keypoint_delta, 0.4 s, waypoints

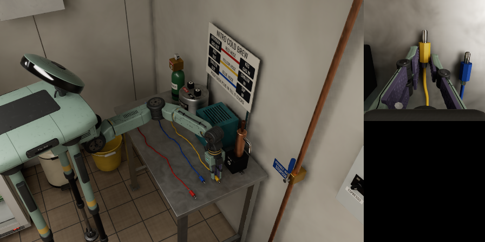R 173 1306 1053, 8 99 -15, -88 0 -47, 17. Base. Camera 1328, 0 67 74, 100 0 0

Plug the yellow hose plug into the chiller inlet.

R478401507501498515531498504 B500500500
